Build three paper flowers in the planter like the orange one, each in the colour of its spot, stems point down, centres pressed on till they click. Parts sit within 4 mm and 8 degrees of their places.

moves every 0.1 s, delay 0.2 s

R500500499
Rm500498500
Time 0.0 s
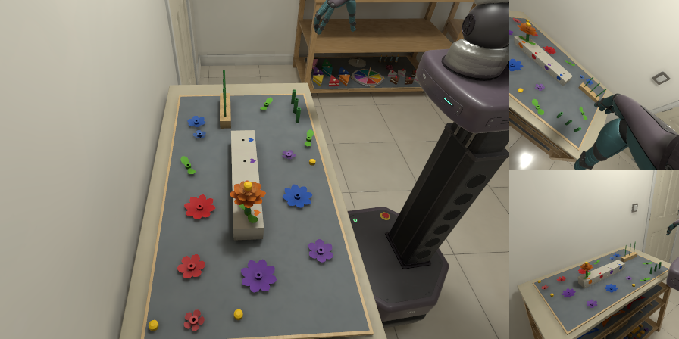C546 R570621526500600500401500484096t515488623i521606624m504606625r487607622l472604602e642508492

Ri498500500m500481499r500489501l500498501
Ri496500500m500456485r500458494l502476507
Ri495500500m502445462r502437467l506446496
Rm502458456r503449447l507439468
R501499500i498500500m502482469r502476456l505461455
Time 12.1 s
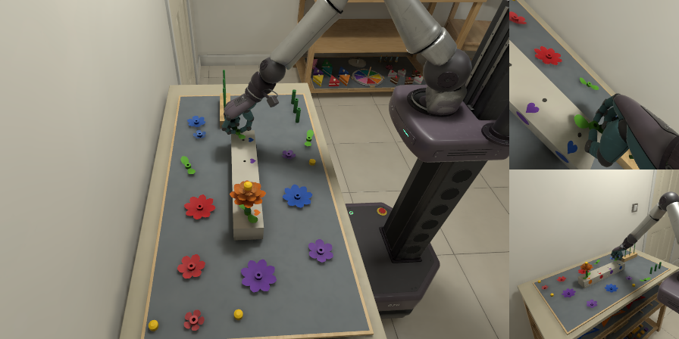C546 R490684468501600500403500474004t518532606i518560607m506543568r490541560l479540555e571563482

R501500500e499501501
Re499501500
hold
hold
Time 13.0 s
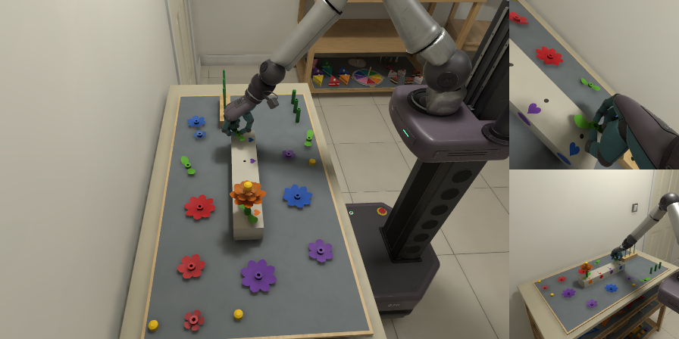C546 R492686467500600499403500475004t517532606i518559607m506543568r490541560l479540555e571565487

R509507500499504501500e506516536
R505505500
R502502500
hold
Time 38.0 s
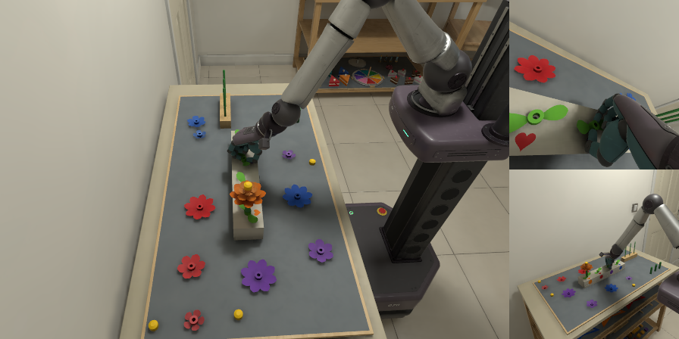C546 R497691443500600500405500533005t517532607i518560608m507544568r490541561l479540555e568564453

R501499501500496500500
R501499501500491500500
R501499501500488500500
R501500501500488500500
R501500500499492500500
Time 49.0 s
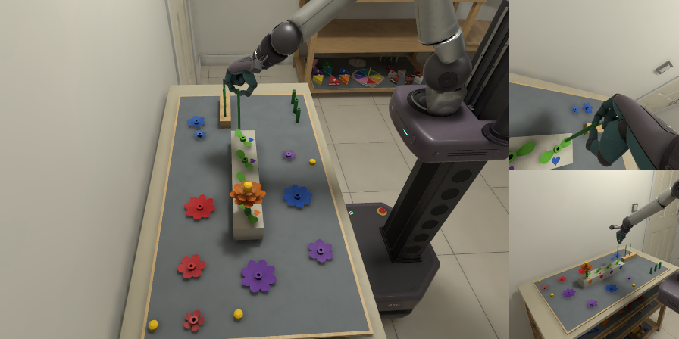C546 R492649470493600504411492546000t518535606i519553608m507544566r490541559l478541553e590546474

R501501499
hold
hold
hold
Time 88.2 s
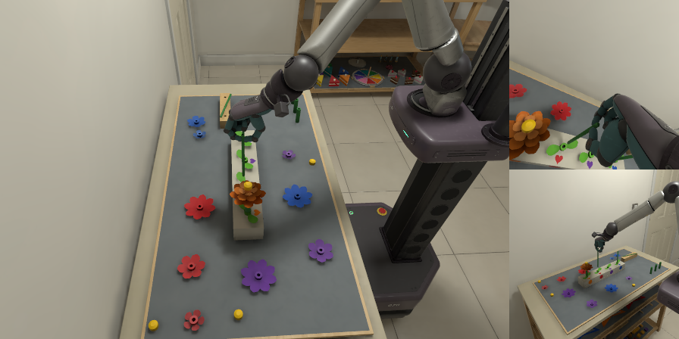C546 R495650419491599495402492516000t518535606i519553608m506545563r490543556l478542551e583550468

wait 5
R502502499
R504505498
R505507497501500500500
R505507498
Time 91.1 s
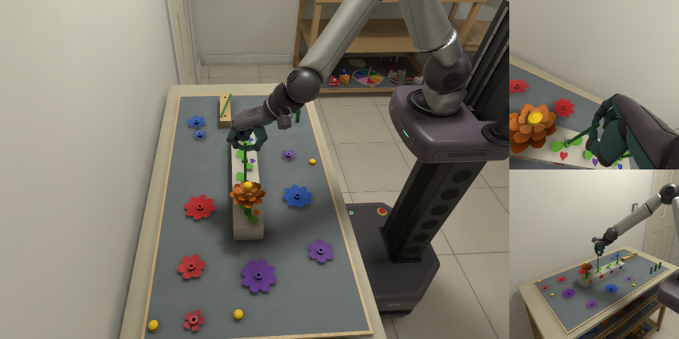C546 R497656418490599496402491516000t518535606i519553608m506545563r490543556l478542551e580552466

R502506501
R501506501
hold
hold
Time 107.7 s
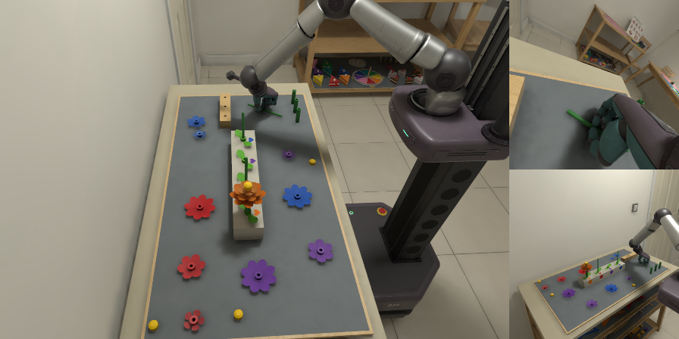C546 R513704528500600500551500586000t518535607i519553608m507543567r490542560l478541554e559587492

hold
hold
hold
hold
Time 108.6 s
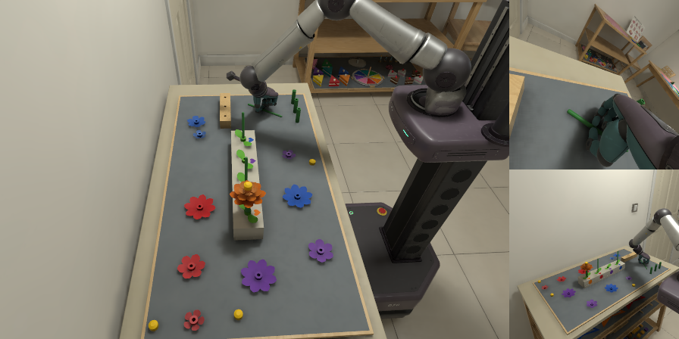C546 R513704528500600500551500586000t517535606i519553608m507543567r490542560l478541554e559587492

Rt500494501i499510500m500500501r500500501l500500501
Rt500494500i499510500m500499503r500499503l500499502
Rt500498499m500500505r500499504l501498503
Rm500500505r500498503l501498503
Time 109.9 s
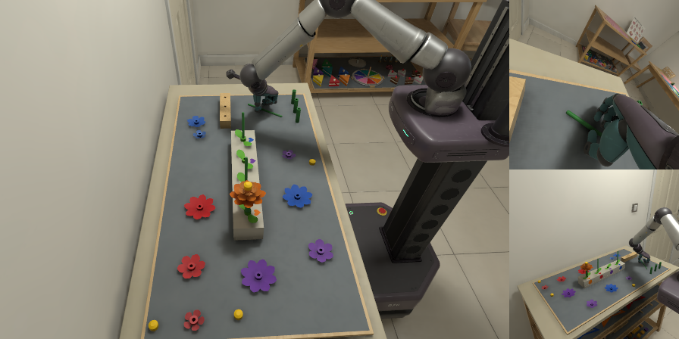C546 R512702528500600500549500587009t517530607i518564608m506543574r490540566l479539559e560585492

R498494501500477500500
R498495501500474500500
R497495502500473500500
R497496501500472500500
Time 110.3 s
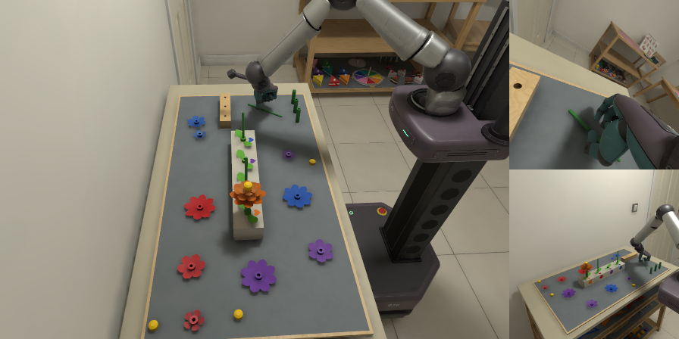C546 R512699529500600500525500597009t517530607i518564608m506543574r490540566l478539560e564579492

R497496501500472500500
R498497501500472500500
R498496502500473500500
R498497502500472501500e506491499
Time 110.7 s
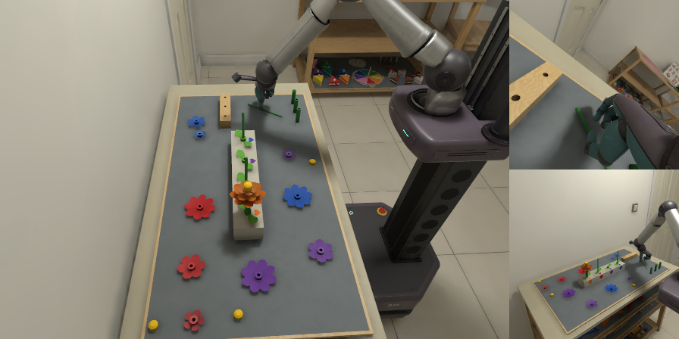C546 R510698529501600500490500600009t517530607i518564608m506543574r490540566l479539560e567574492

R497497502500472501500
R497497501500472501500
R497497502500472500500
R497497502500472500500
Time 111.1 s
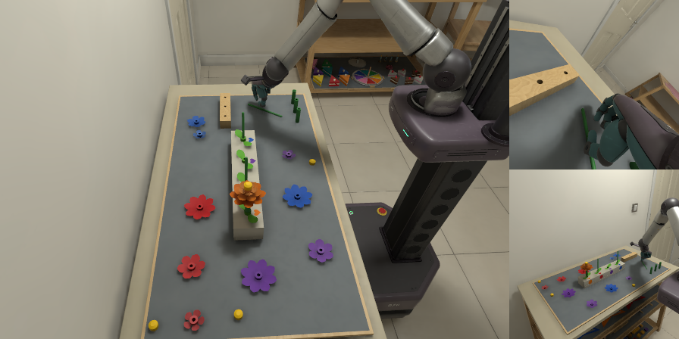C546 R509697530500600500460500592009t517530607i518564608m506543574r490540566l479539560e569571492

R498498502500473500500
R498498501500473500500
R497498501500472500500
R497498502500472501500
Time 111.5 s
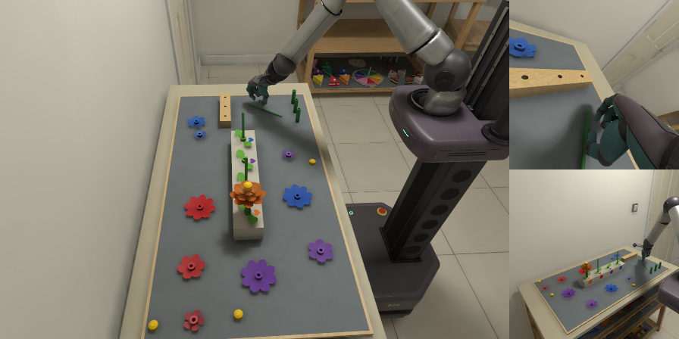C546 R508696530501600500431500573009t517530607i518564608m506543574r490540566l479539560e572569495

R497498502499472501500
R497498502499472501500
R497497502500472500500
R497498502500472500500
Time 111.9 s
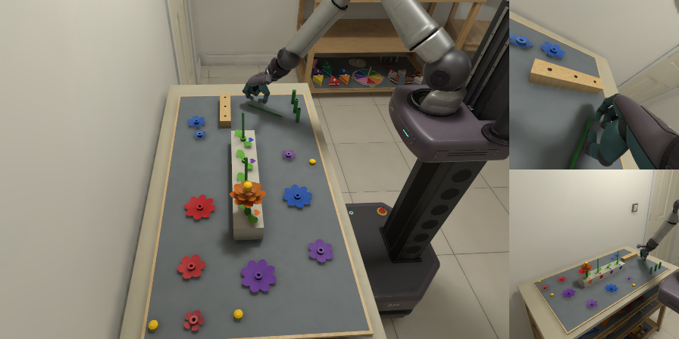C546 R506696531501600500409501540009t517530607i518564608m506543574r490540566l479539560e582572512

R497498501500472500500
R497499502499472501500
R497499502500472501500e510517520
R498499502500472501500
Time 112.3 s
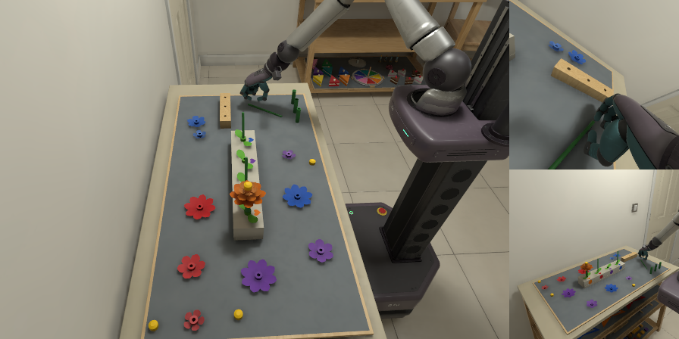C546 R505695532501600501400501506009t517530607i518564608m506543574r490540566l479539560e588577521

R497499501500472500500
R497499501499472500500
R497499502499472500500
R498500502500472500500
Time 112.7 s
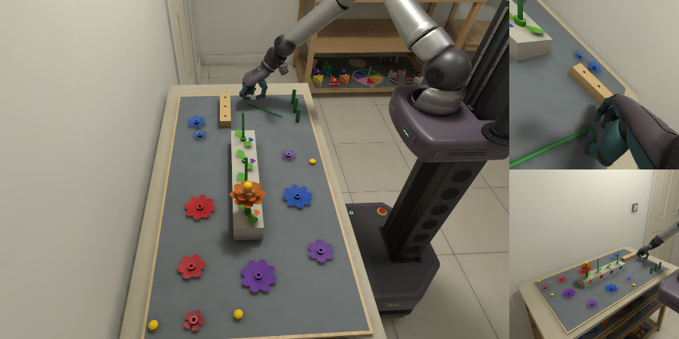C546 R503695532501600501404501470009t517530607i518564608m506543574r490540566l479539560e589583526

R498501501500472500500
R498501500500473500500
R498501501500475500500
R498501501500478500500
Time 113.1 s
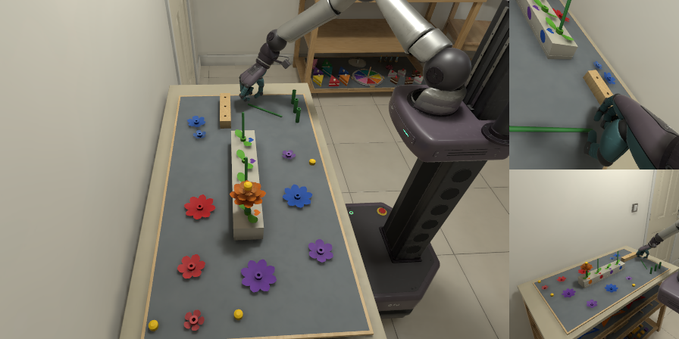C546 R502696533501600501421501439009t517530607i518564608m506543574r490540566l479539560e587591529

R498502500500481500500
R499502499499485500500
R499502500500489500500
R500502500500492500500
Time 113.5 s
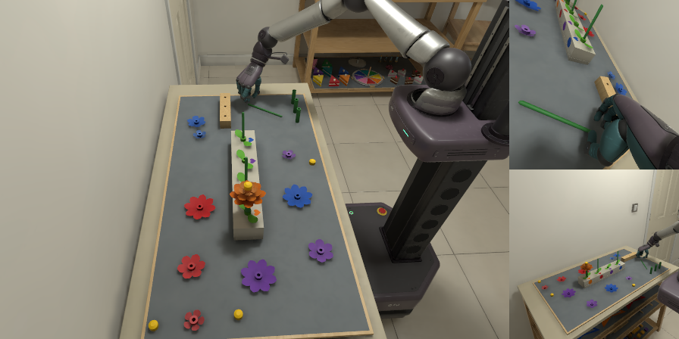C546 R501697534500600501440501420009t517530607i518564608m506543574r490540566l479539560e583598528

R500502499
R501501499
hold
hold
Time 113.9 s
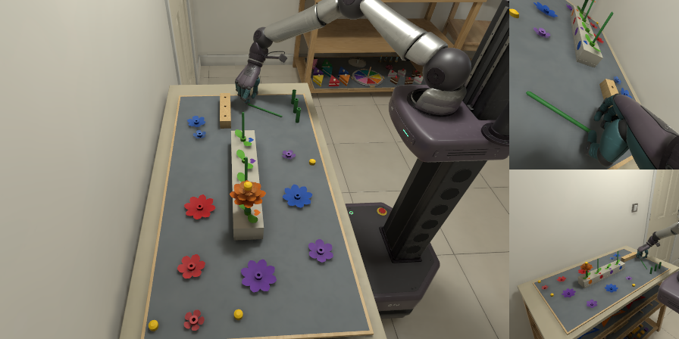C546 R501698534500600500448500415009t517530607i518564608m506543574r490540566l479539560e581601528

R501504500500499500500
R502508500
R502512499
R502511499500499501500
R501509499
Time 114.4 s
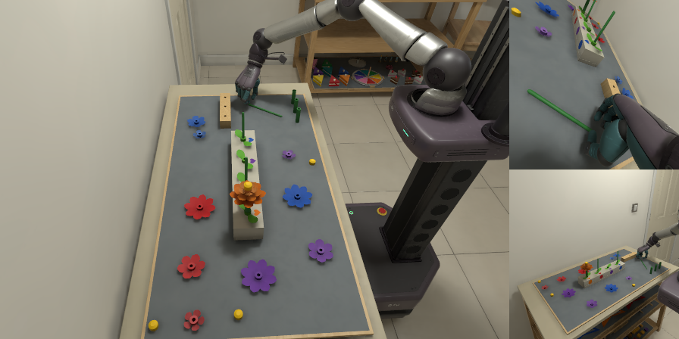C546 R501699534501600500449500414009t517530607i518564608m506543574r490540566l479539560e581603528

R501505499
R501502499500500500500
hold
hold
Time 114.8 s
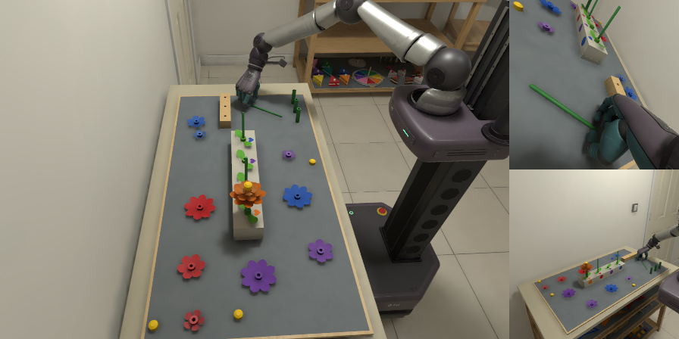C546 R501703534500600500449500414009t517530607i518564608m506543574r490540566l479539560e580605529

hold
R501501499
R500504499
R500506499
hold
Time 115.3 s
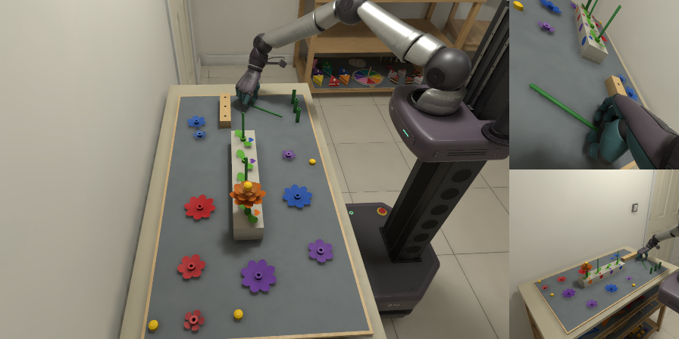C546 R501704534500600500449500414009t517530607i518564608m506543574r490540566l479539560e580606528

R501499499
hold
hold
Ri499499501
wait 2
Rt500501500i500498500
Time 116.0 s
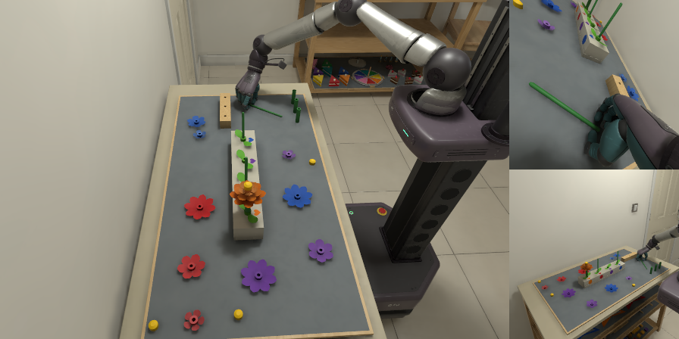C546 R501704534500600500449500414009t517530607i518564608m506543574r490540566l479539560e580606528

Rt500505500i501495500
hold
Ri501495500
Ri500495500
Rt500501500i500495500
Rt500497500i500495500
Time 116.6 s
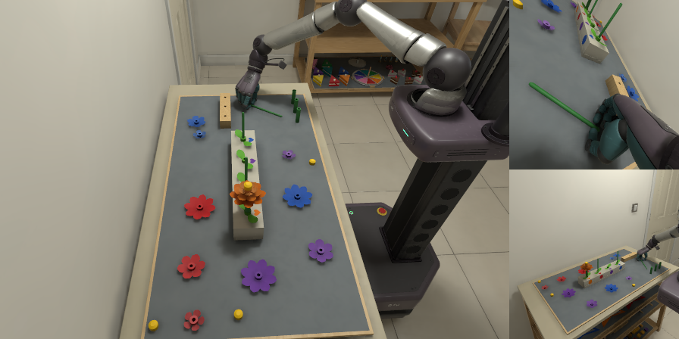C546 R501705534500600500449500414002t517534607i519559608m506543574r490540566l479539560e580606528

Ri501495500
Rt500500499i500499499
Rt500505498i500498498m500500498r500500498l500501498
Ri500498498m500500497r500500497l501500497
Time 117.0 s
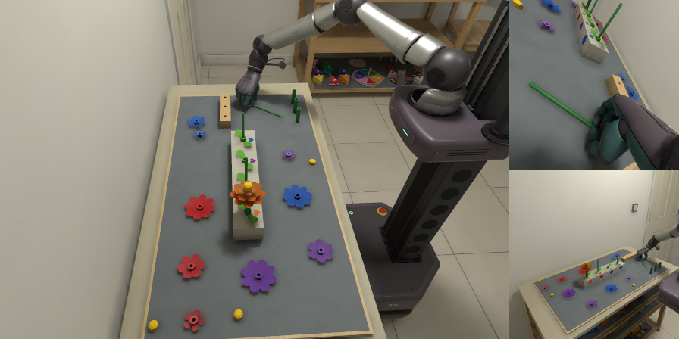C546 R501704534500600500449500414001t517533607i519553608m506543574r490540566l479539560e580606528

Rm500500497l501501497
Ri501497499m500500497r500500497l501501497
R501500499m500500497r500500497
Rm500500497l500500498
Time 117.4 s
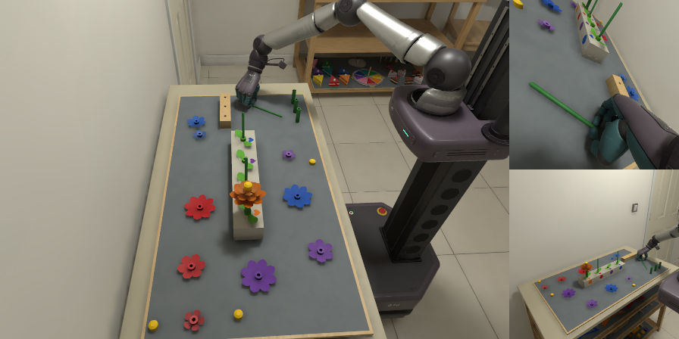C546 R501705534500600500449500414000t517535606i519553607m506543571r490540563l479539557e580606528

Rt500503499i500496498m500500497r500500497l500500498
hold
Rm500500497r500501498l500501498
hold
hold
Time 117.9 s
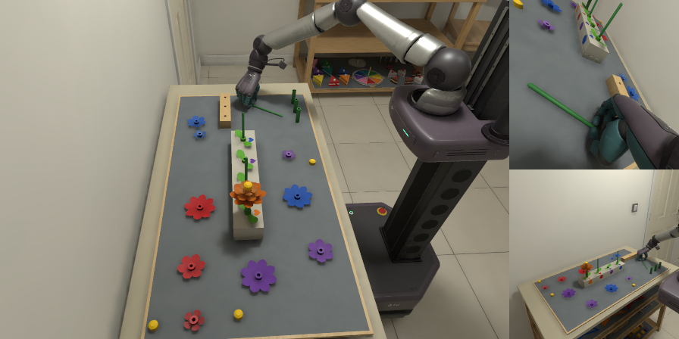C546 R501705534500600500449500414000t517535606i519553607m506544566r490541559l479541553e580607528

R501498500t501503499i501497499m500501499r499501499
R501495500
R501492500
R501489499i500497498m500500501l500500501
R501488499r500500501
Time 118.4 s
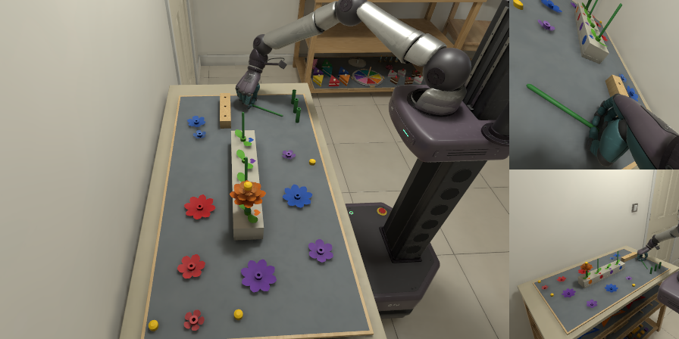C546 R501704534500600500449500414000t518535606i520553608m506544565r490542558l479541552e580606528

R501489499
R501492499m500500501
Rt500502499
hold
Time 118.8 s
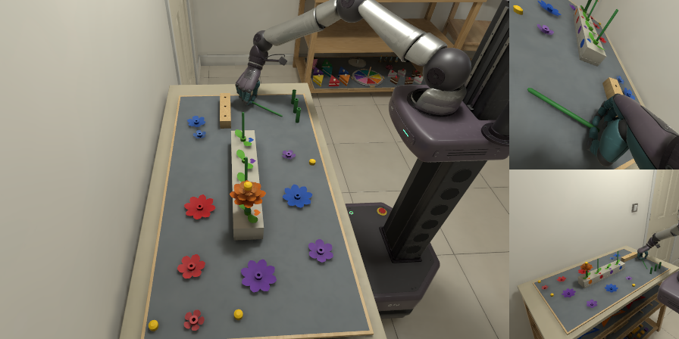C546 R501700534500600500449500414000t518535606i519553608m506544565r490542559l478541553e581604528

hold
R501495499
R501490499
R500481498
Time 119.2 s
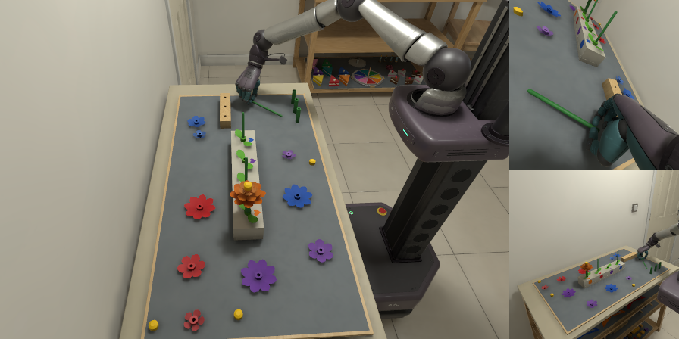C546 R501700534500600500449500414000t518535606i519553608m506544566r490542559l478541553e581603528

R501473496501500501500t500502500m500500501r500500501l501499501
R500462490502501503500
R501455483504501506500
R500450473506502511500
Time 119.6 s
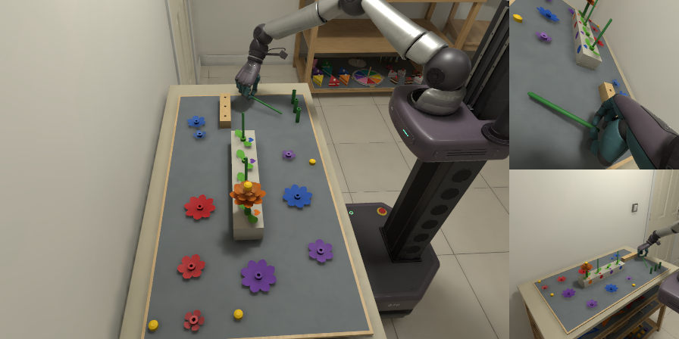C546 R501693533499600501449500414000t518535606i519553608m506544566r490542559l479540554e582599528

R501451465508502514500
R501455459510502516500
R501460457511502517500
R500465455511503518500
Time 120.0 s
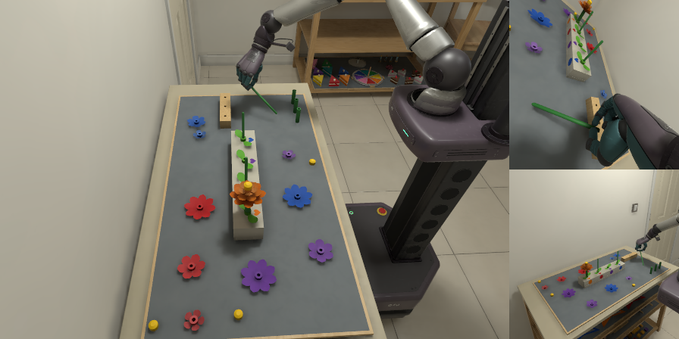C546 R500673522483598511447500415000t518535607i519553608m506544567r490542560l479540554e593575524

R500470455511503518500
R500474455511503518500
R500476455512502518500
R500479455512502517500
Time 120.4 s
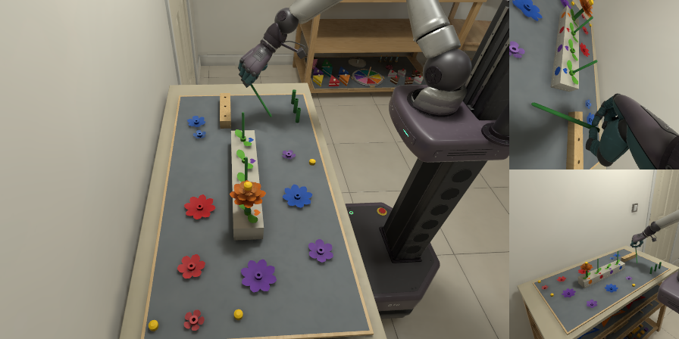C546 R499663508465591523444500417000t518535607i519553608m506544567r490542560l479540554e601565520

R500480455512503517500
R500483456512503517500
R500484456513503518500
R499485456513503518500e484498488
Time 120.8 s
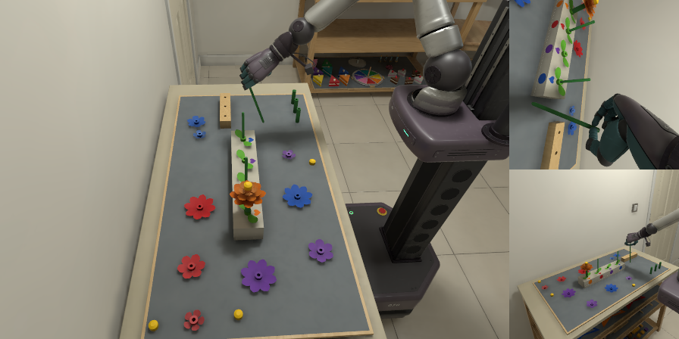C546 R498655492448577537442500419000t518535607i519553608m506544567r490542560l479540554e605559516

R499486456513503518500e477500485
R499488456513503517500e471502482
R499490456513502517500e464505478
R499491456513503517500e459509475
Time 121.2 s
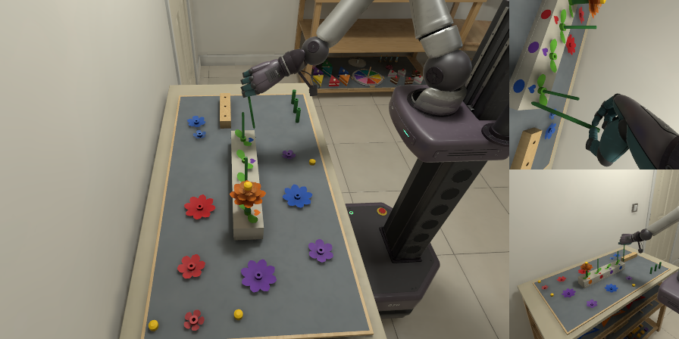C546 R497648475434554552438500421000t518535607i519553608m506544567r490542560l479540554e598557510

R499492457513503517500e455513473
R498494457514503517500e453518470
R498496458514503516500e452522467
R498498461513503515500e455525465
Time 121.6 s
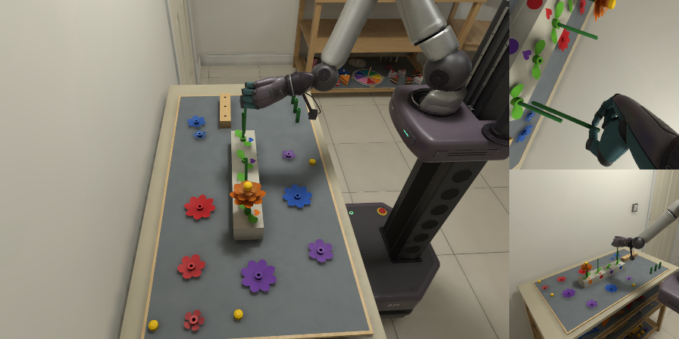C546 R495645459426530561436499423000t518535607i519553608m506544567r490542560l479540554e583561501

R499500466511503513500e461524466
R500502473509502511500e469522472
R500503481507501508500
R500503488505501505500
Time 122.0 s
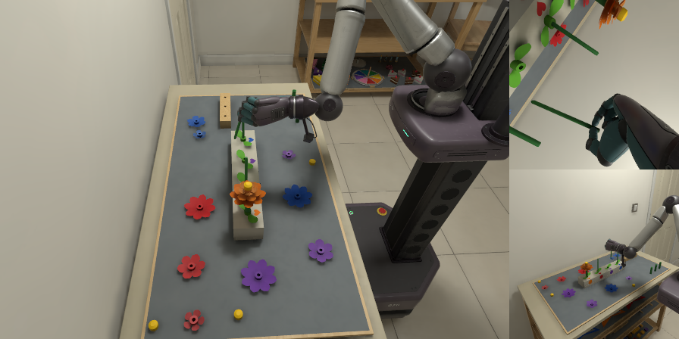C546 R495644446425508566434500425000t518535607i519553608m506544567r490542560l479540554e568570489

R501504492503501504500
R501504495
R500504498501500501500
hold
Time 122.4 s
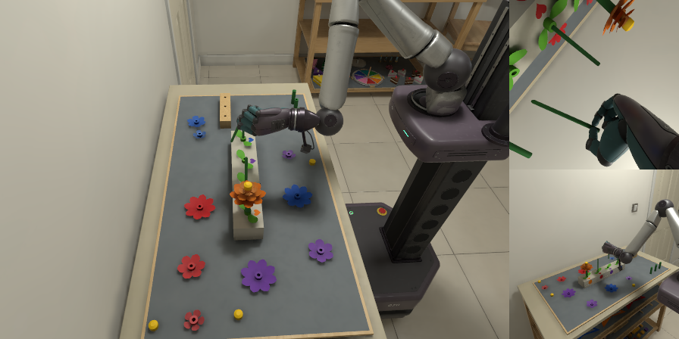C546 R494646443426501567433499426000t518535607i519553608m506544567r490542560l479540554e563574484

hold
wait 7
R502500501
hold
hold
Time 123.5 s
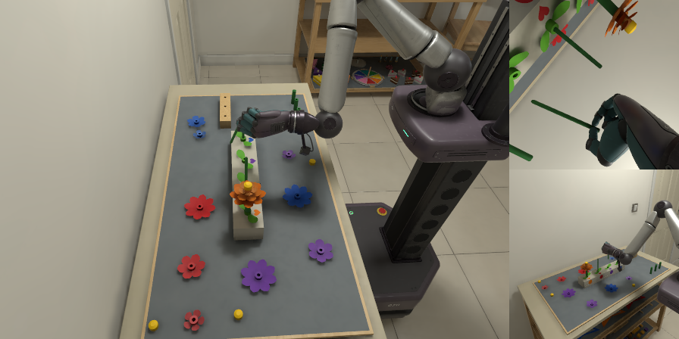C546 R494646442426501567433500426000t518535607i519553608m506544567r490542560l479540554e563575484

R501499501
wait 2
R501498500499500499500
R501497500497500498500
R502496500495500495500
R502496500493500492500
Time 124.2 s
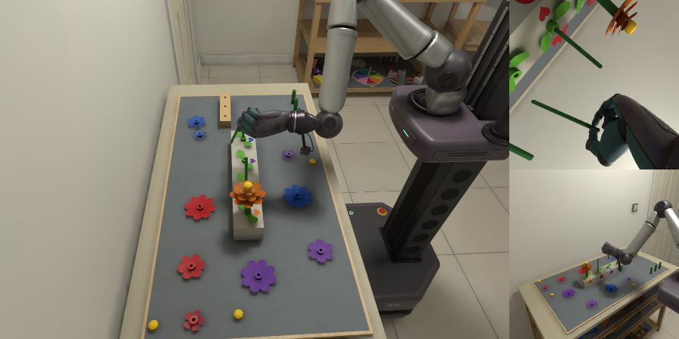C546 R494646442426502567433500426000t518535607i519553608m506544567r490542560l479540554e564574484

R502496500491500490500
R502498500490500489500e513490515
R501500500490500489500
R501502501490500489500
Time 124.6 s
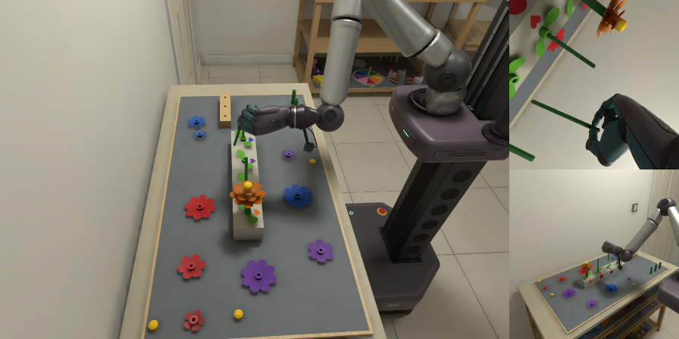C546 R495646442426513566433500426000t518535607i519553608m506544567r490542560l479540554e567571487

R501503501492500491500
R501504501493500492500
R501504500495500494500
R501503500496500496500
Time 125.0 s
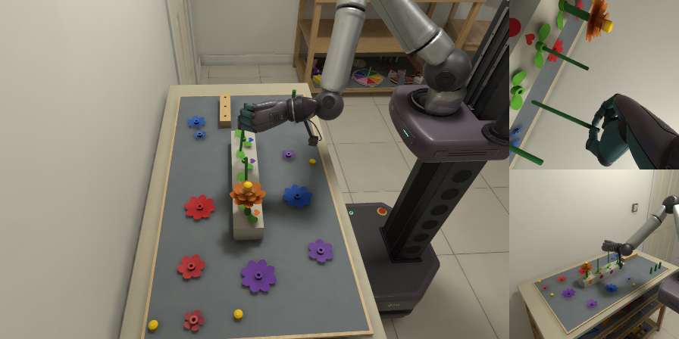C546 R495647442430531564433500426000t518535607i519553608m506544567r490542560l479540554e571567492

R501502500497499497500
hold
hold
hold
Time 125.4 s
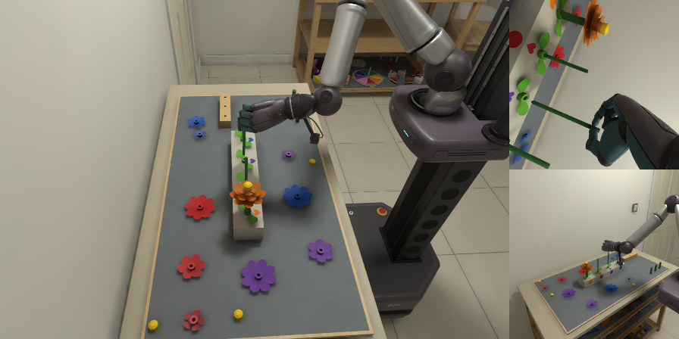C546 R495649442431538562433500426000t518535607i519553608m506544567r490542560l479540554e572567493

hold
R501501501
R501503501499501499500
R501505501
R501506500
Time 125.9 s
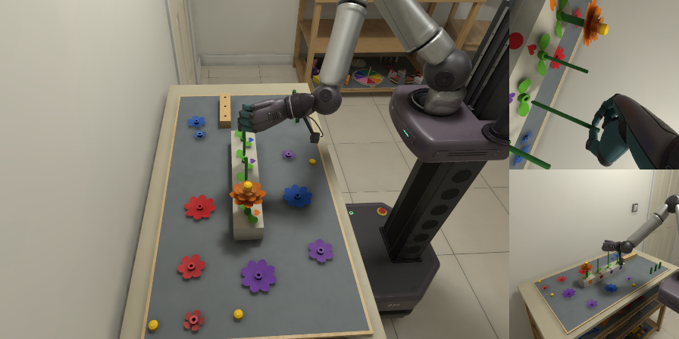C546 R495650442432539561433500426000t518535607i519553608m506544567r490542560l479540554e572567493

R501506500
R501506500
R501506501
R501506501
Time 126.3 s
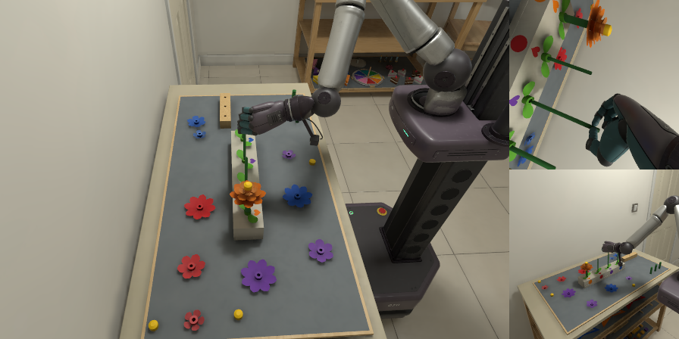C546 R495652442432540562433500426000t518535607i519553608m506544567r490542560l479540554e571569493

R501506501e496507503
R501505501
R501505502
R501505502
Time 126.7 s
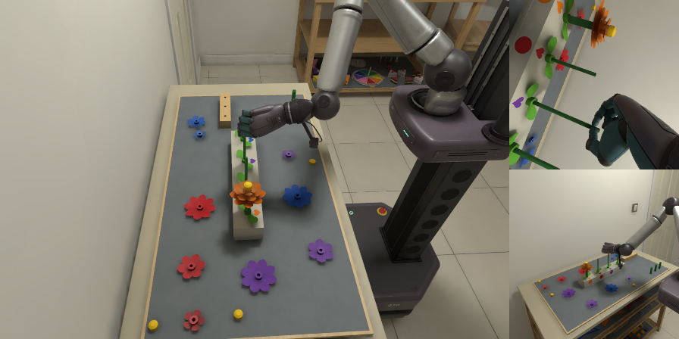C546 R495654442432540562433500426000t518535607i519553608m506544567r490542560l479540554e570570493

R501505501
hold
R501501500
hold
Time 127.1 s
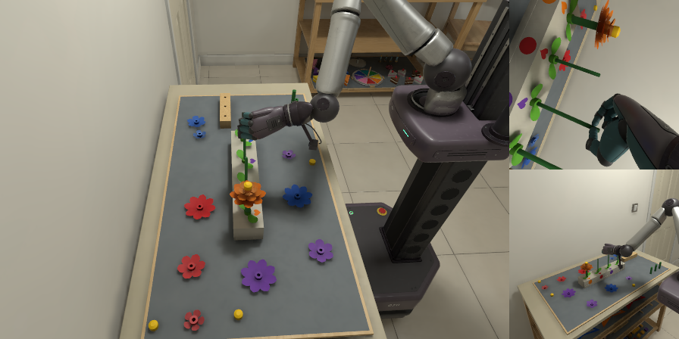C546 R495656442432540562433500426000t518535607i519553608m506544567r490542560l479540554e568572494

hold
R501504501
R501508501
R501513501
R501515500
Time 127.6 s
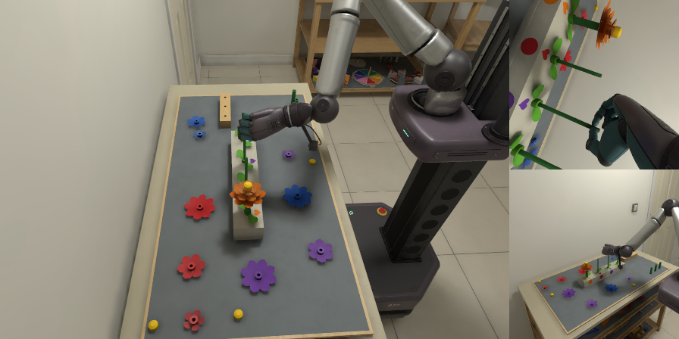C546 R495658443432540562433500426000t518535607i519553608m506544567r490542560l479540554e568573494

R501515500e491514501
R501513500e492514502
R501509501
R501506501
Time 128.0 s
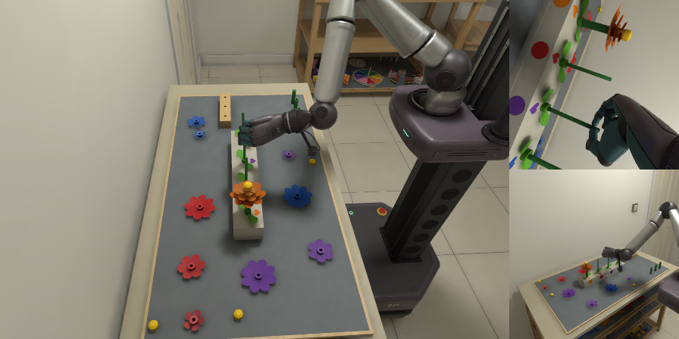C546 R495663442432540562433500426000t518535607i519553608m506544567r490542560l479540554e565578494

hold
hold
hold
Rt499502499i500498499
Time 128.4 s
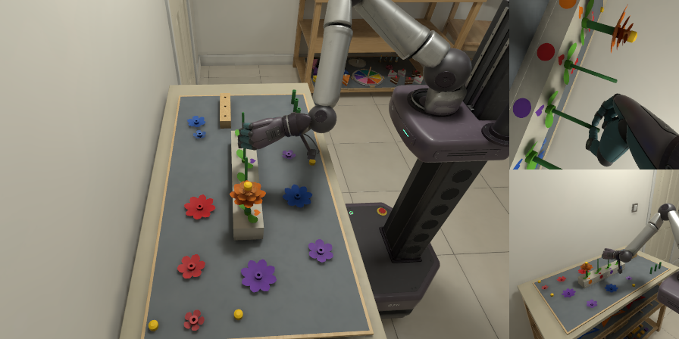C546 R495665442432540562433500426000t518535607i519553608m506544567r490542560l479540554e564579494

Rt500501500i500499500
Rt500499500i500501500
Rt500496500i499503500
Rt500494501i499505499
Rt500494500i499510500m500500502r500500502l500500502
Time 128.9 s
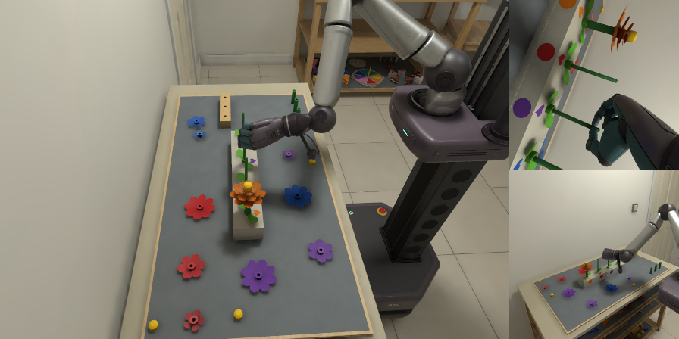C546 R495665442432540562433500426000t517534607i519554608m506544567r490542560l479540554e564579494

Rt500497500m500501503r500499504l500499504
Rm500501504r500499505
Rm500499505r500499503
Rt500501500r500500502l500500502
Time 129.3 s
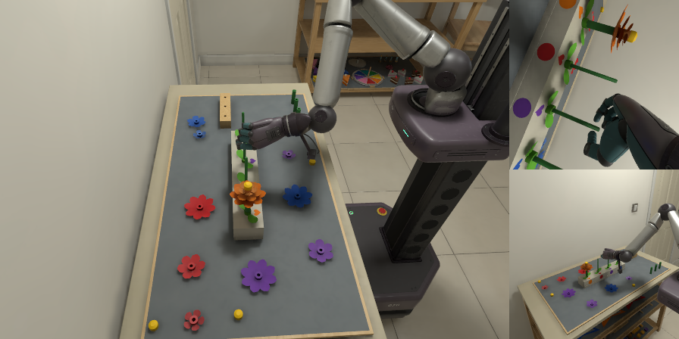C546 R495665442432540562433500426011t517529607i518564608m506545570r490541564l478539557e564579494

R501498500m500499503
R501495500r500500501
R501491500
R501482501
